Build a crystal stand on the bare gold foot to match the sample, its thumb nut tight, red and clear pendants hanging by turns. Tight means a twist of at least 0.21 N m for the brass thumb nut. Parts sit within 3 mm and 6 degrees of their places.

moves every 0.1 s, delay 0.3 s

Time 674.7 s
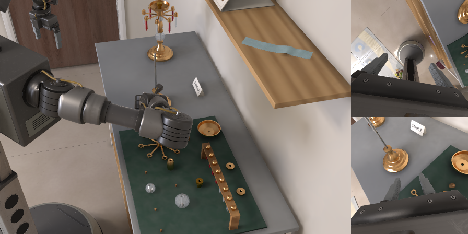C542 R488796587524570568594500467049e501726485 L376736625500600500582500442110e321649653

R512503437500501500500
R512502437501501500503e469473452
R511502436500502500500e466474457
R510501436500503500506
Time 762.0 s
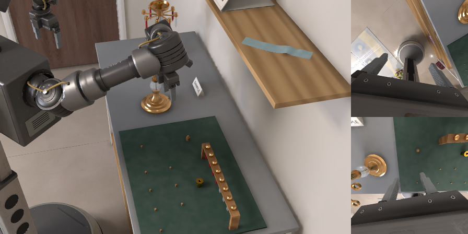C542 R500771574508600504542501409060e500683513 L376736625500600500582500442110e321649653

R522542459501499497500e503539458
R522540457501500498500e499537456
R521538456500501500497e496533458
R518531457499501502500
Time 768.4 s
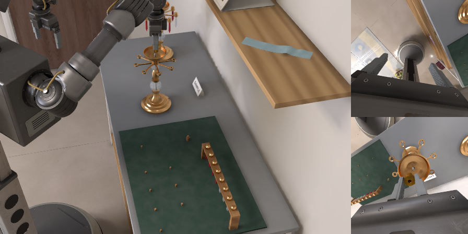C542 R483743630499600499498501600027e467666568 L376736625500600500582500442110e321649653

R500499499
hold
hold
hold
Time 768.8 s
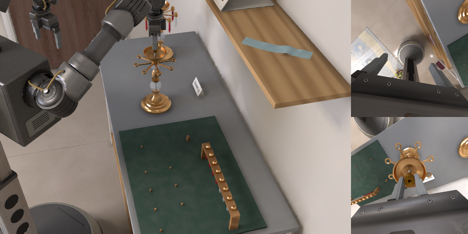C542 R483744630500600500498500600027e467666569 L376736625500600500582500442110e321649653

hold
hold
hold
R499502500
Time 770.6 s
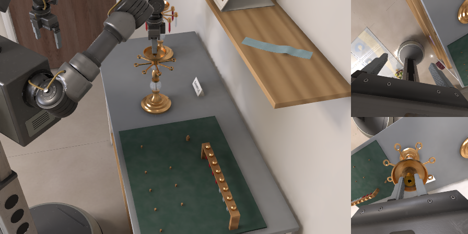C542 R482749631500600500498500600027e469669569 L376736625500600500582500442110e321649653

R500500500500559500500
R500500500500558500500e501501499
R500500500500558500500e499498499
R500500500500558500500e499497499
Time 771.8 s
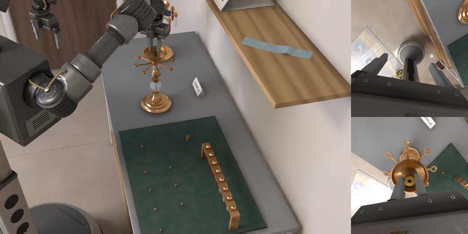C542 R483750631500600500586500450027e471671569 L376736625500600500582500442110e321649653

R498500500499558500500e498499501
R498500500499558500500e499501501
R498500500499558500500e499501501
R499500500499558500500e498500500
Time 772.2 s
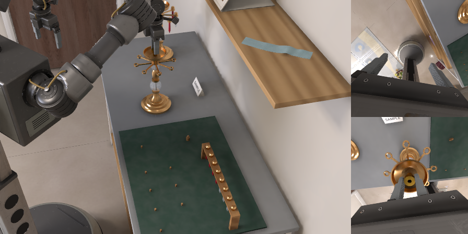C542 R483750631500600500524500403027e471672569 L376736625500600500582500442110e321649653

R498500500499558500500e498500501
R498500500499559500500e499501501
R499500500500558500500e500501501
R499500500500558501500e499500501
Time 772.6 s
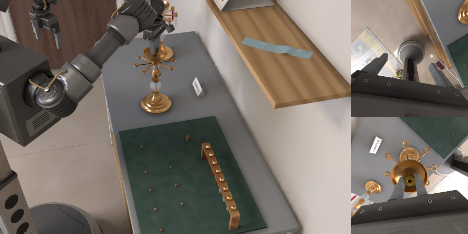C542 R483750630500600501446501416027e471672569 L376736625500600500582500442110e321649653

R499500501500559500500e499500501
R499500501500559500500e500501501
R499500501500558500500e500500500
R499500501500558500500e501503500
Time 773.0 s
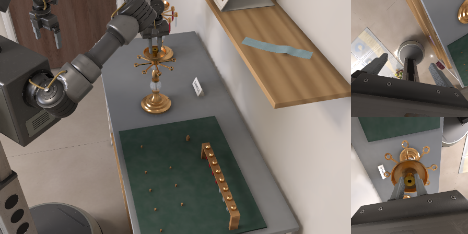C542 R483750630500600500402500480027e471672569 L376736625500600500582500442110e321649653

R499500501500554500500
R499500501500536500500
R500500500500515500500
hold
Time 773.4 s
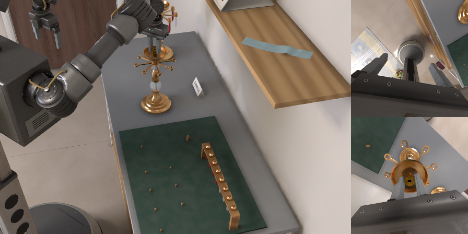C542 R483750630500600500418500558027e471672570 L376736625500600500582500442110e321649653

hold
hold
R500500500500500500515
hold
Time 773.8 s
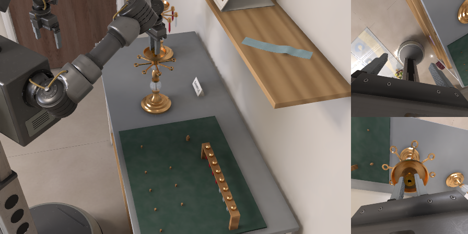C542 R483750630500600500441500581027e472674570 L376736625500600500582500442110e321649653

hold
hold
hold
R500500500
hold
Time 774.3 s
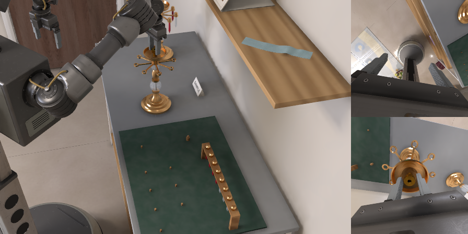C542 R483750630500600500441500581042e472674570 L376736625500600500582500442110e321649653

hold
R500500500500476500500e497493498
R500500500500452500500
R499499500500440500500
R499499500500439500500
R500500499500439501500
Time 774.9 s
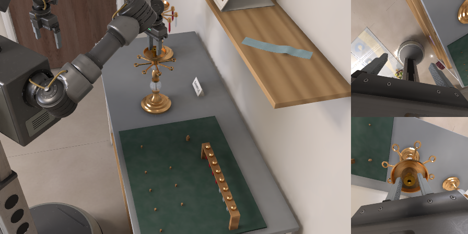C542 R483750631500600500426500567042e471673570 L376736625500600500582500442110e321649653

R501500499500439501500e498496498
R500500500500439500500e500499499
R500500500501439500500e501500500
R500500500500438500500e500499500
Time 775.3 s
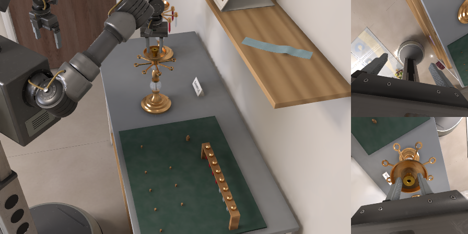C542 R483750630500600500403500478042e469669569 L376736625500600500582500442110e321649653

R500500500500439500500e500500500
R500499500500439500500e500501500
R500500500500439500500
R500500500500439500500e500500500
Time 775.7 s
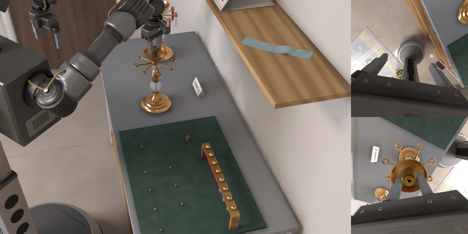C542 R483750630500600500444500417042e469669569 L376736625500600500582500442110e321649653

R499499500500439500500e501501500
R500500500500438500500e502502499
R500500500500438500500e501501499
R500500500500439500500
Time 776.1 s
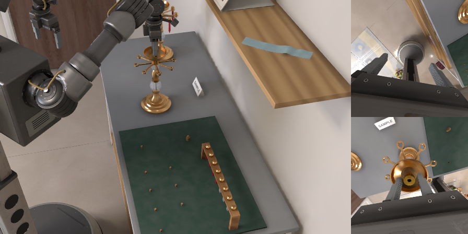C542 R482750630500600500524500403042e469668569 L376736625500600500582500442110e321649653

R500500500500439500500e500499499
R500500500500438500500e501502500
R500500500500438501500e501502500
R500500500500439501500e500500500
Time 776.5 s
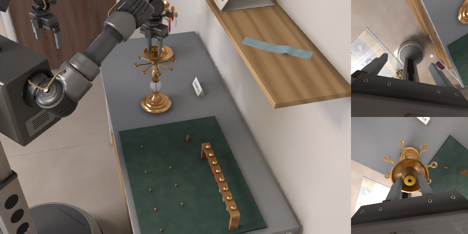C542 R483750631500600500589500455042e469668569 L376736625500600500582500442110e321649653

R500499500500439500500e500499499
R500499499500439500500e500500499
R500500499500438500500e501501500
R500500500500439500500
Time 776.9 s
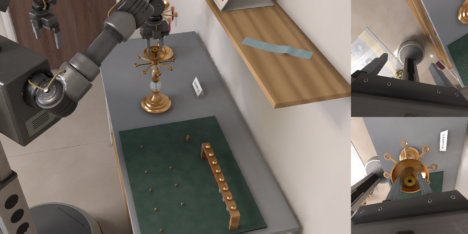C542 R483750631500600500588500547042e469668569 L376736625500600500582500442110e321649653

R500500500500443500460
R500500500500462500460
R499499500500484500460
hold
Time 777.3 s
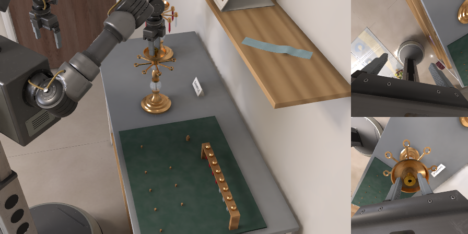C542 R483750631500600500532500595042e469668569 L376736625500600500582500442110e321649653

R500500500500501500472
hold
R500500499500504500500
R500500499500522500500
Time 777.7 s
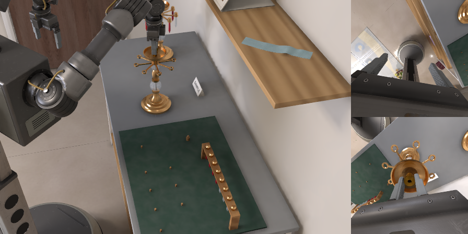C542 R483750631500600500509500600027e467666569 L376736625500600500582500442110e321649653

R500500499500543500500
R500500499500556500500
R500500499500559500500
R500500499500558500500
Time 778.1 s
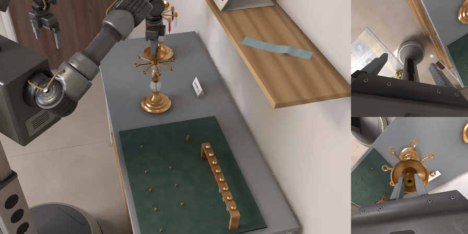C542 R483750631500600500528500596027e468667569 L376736625500600500582500442110e321649653

R500500499500558500500e503506500
R499500499500558500500e501501500
R499500499500558500500e500499500
R499500499500558500500e500500500
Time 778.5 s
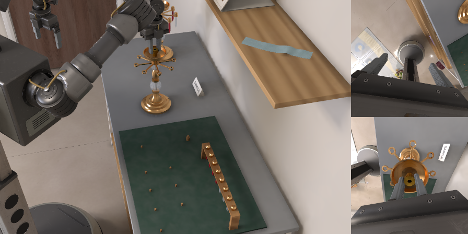C542 R483750631500600500589500546027e471671570 L376736625500600500582500442110e321649653

R499500499500557500500e500500500
R499500499500557500500e500499500
R499500499500558500500
R498500499500558500500e500501500
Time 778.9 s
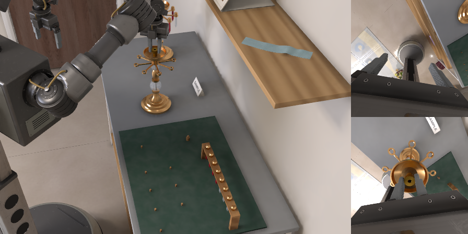C542 R483750631500600500594500467027e471672570 L376736625500600500582500442110e321649653

R498500499500557500500e498497500
R498500499499558500500
R498500499499558500500e500501501
R498500499500558500500e500499500
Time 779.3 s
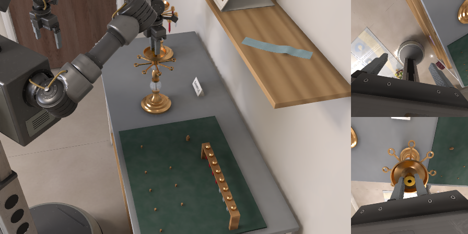C542 R483750631500600500532500405027e471672569 L376736625500600500582500442110e321649653

R498500499500557500500e498497500
R498500500500558500500e499501501
R498500500500559500500e499500501
R498500500500559500500e499499501
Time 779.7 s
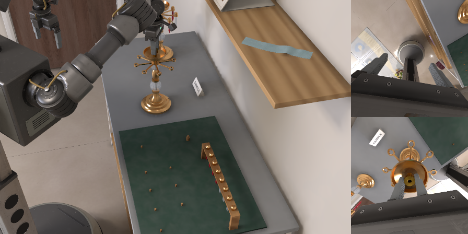C542 R483750630500600500454501411027e471672569 L376736625500600500582500442110e321649653

R498500500500558500500
R499500500500558500500e500501501
R499500500500558500500e498498501
R499500500500557500500e499499501
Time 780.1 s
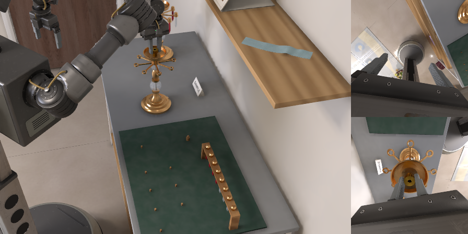C542 R483750630500600500407501463027e471672569 L376736625500600500582500442110e321649653

R499500500500554500500e500500501
R499500500500535500500
R499500500500515500500
hold
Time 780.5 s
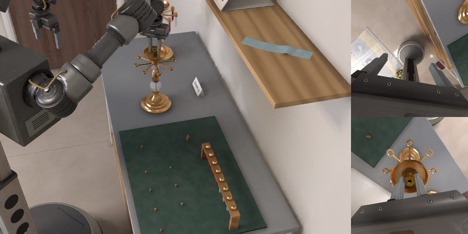C542 R483750630500600500413500549027e471672569 L376736625500600500582500442110e321649653

hold
R499500500500500500515
hold
hold
hold
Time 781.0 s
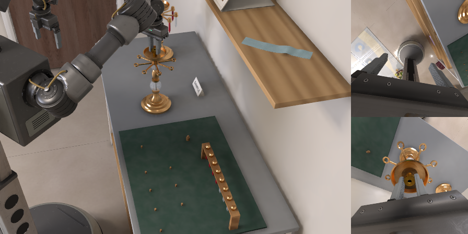C542 R483750630500600500420500560027e471672569 L376736625500600500582500442110e321649653

hold
hold
R500500500500477500500
R500500500500455500500e493489499
R500499500500443500500
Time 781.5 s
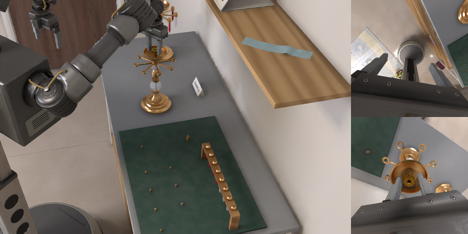C542 R482750630500600500420500560042e471672569 L376736625500600500582500442110e321649653

R500499500500442500500e495492499
R500499500500442500500e500499500
R500500500500441500500e501501500
R501501500500442500500
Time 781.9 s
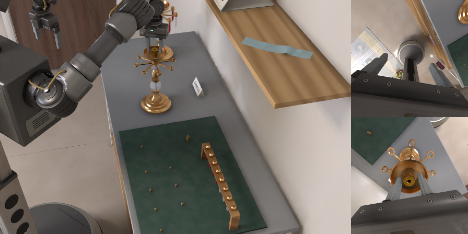C542 R482751630500600500401500514042e469669569 L376736625500600500582500442110e321649653

R500500500500441500500e500500500
R499499500500441500500e501502500
R499500499500442500500e502502500
R500500500500441500500e500500500
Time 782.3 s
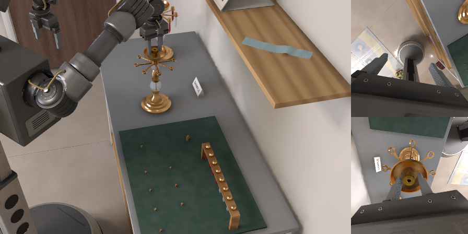C542 R483751631500600500421500438042e469668569 L376736625500600500582500442110e321649653

R501500500500441500500e500500500
R500500500500441500500e500501500
R500500500500442500500e500501500
R500500500500442500500e500500500
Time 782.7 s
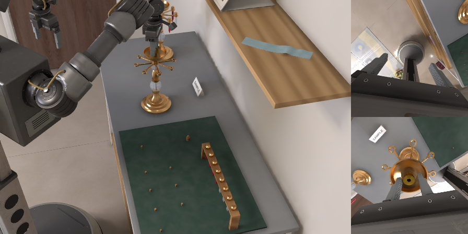C542 R482750630500600500491500400042e469669569 L376736625500600500582500442110e321649653

R500500500500442500500e500499500
R500500500500441500500e501501500
R500500500500441500500e501501500
R500500500500441500500e500500500
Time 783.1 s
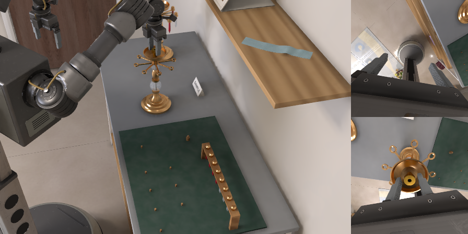C542 R482750631500600500574500432042e469669569 L376736625500600500582500442110e321649653

R500499499500441500500e500499500
R500499499500441500500e500500500
R500500500500442500500e500501500
R500500500500442500500e500501500
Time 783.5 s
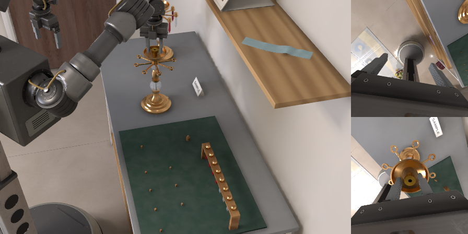C542 R482751631500600500600500497042e469669569 L376736625500600500582500442110e321649653

R500500500500442501500e500500500
R500500500500442501500
R500500500500445500460
R499499500500464500460
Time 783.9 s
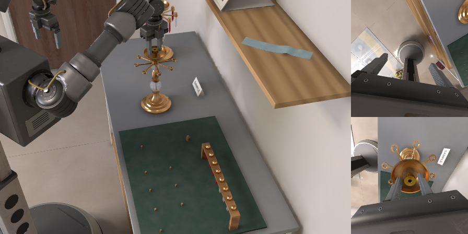C542 R482750631500600500563500578042e469669569 L376736625500600500582500442110e321649653

R499499499500484500460
R500500500500497500470
hold
hold
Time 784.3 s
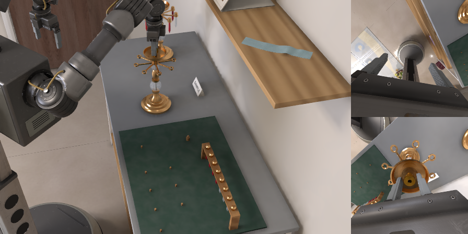C542 R482750631500600500506500600027e467666569 L376736625500600500582500442110e321649653

R500500499500504500500
R500500500500523500500
R500500500500544500500
R500500499500555500500
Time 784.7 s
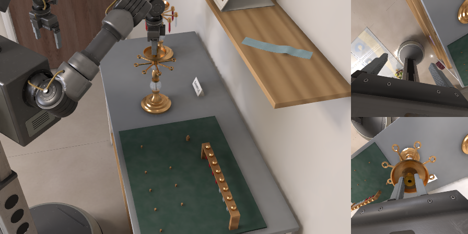C542 R482750631500600500505500600027e467666569 L376736625500600500582500442110e321649653

R500500499500558500500
R500500499500558500500
R499500499500558500500e504507501
R499500499500558500500e501501500
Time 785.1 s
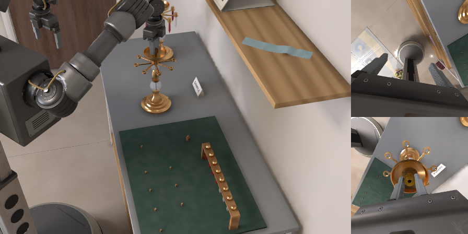C542 R483750631500600500560500580027e470670569 L376736625500600500582500442110e321649653

R499500499500558500500e499498500
R499500498500558500500
R499500498500558500500e500499500
R499500499499558500500e498498499
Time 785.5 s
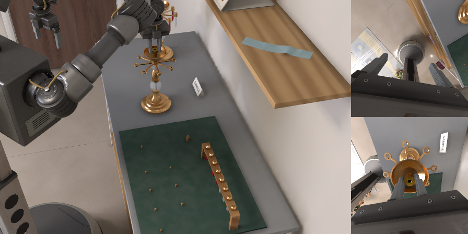C542 R483750631500600500598500521027e471672569 L376736625500600500582500442110e321649653

R498500499499557500500
R498500498500558500500e501501501
R498500499500558500500e499498500
R498500499499558500500e498498500
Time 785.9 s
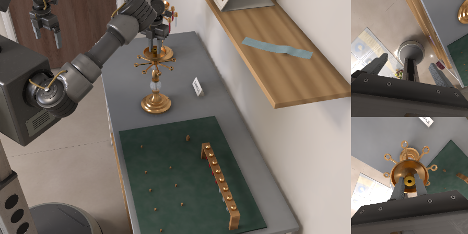C542 R483750631500600500577500437027e471672569 L376736625500600500582500442110e321649653

R498500499499558500500e498500501
R498500499500557500500e499500501
R498500499500558500500e499500501
R498500500500558500500e500500501
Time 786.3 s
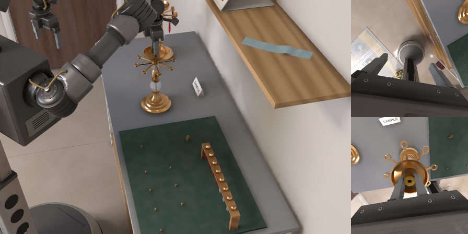C542 R483750631500600500517500401027e471672569 L376736625500600500582500442110e321649653

R498500500500558500500e500500501
R498500500500558500500e499500501
R498500500500558500500e499500501
R498500500500558500500e499499500
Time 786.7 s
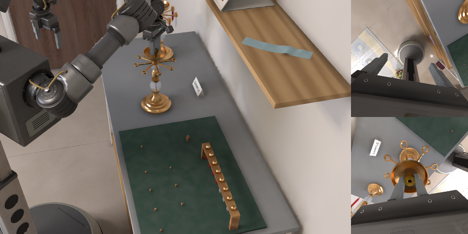C542 R483750630500600500441500419027e471672569 L376736625500600500582500442110e321649653

R498500500500557500500e500500501
R498500501500558500500e500501501
R499500501500555500500e500502501
R499500501500535500500
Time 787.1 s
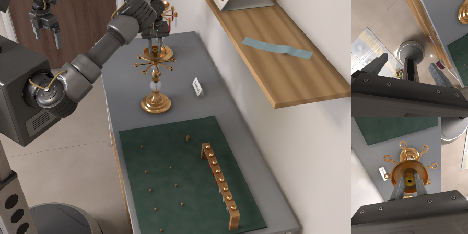C542 R483751630500600500401500487027e471672569 L376736625500600500582500442110e321649653

R499500500500514500500
hold
R499500500500500500500
hold
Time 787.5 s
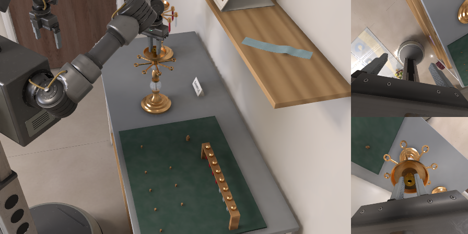C542 R483751630500600500416500554027e471672570 L376736625500600500582500442110e321649653

R499500501500500500515
hold
hold
hold
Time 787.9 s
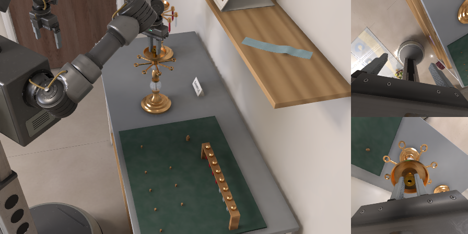C542 R483751630500600500417500556027e471673569 L376736625500600500582500442110e321649653

hold
hold
R500500499500478500500
R500500500500455500500e495490498
R500500500500442500500
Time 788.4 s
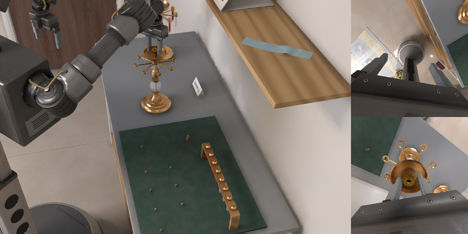C542 R482751631500600500417500556042e471673570 L376736625500600500582500442110e321649653

R500499500500442500500
R500499499500443500500e499497499
R501500499500443500500
R501501500500442500500e501502500
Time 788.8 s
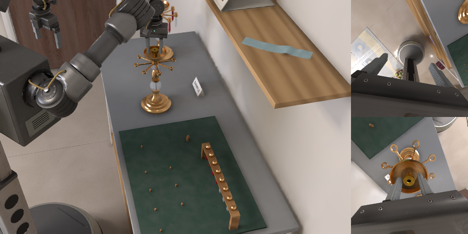C542 R482751631500600500400500500042e470670569 L376736625500600500582500442110e321649653

R500500500500442500500e501502501
R500500500500442500500e502503500
R500499500500443500500
R500500500500442500500e500500500
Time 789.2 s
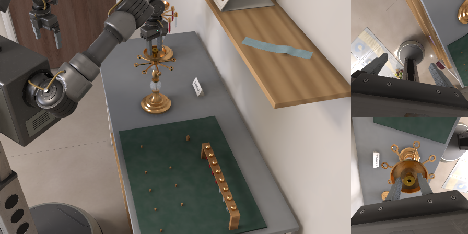C542 R483751630500600500439500421042e469669569 L376736625500600500582500442110e321649653

R500499500500442500500
R500500500500442500500e501501500
R500500500500442500500e500501500
R500500499500442500500e502502500
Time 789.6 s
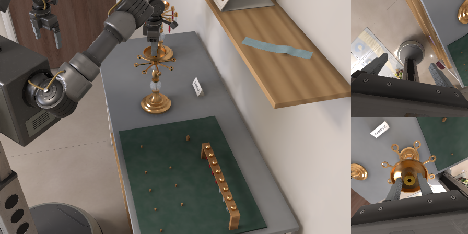C542 R483751630500600500514500401042e469669569 L376736625500600500582500442110e321649653

R500500500500442500500e501501500
R500500500500442500500
R500500500500442500500e500500500
R500499500500442500500e501502500
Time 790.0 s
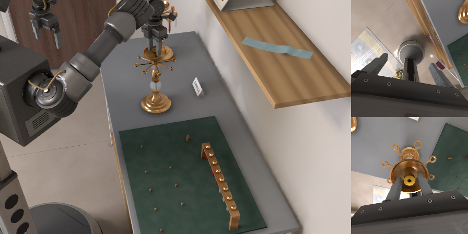C542 R483751630500600500575500434042e469669569 L376736625500600500582500442110e321649653

R500500500500442501500e502503500
R500500500500442501500e500500500
R500500500500443500500e499499500
R499500500500443500500e499499500
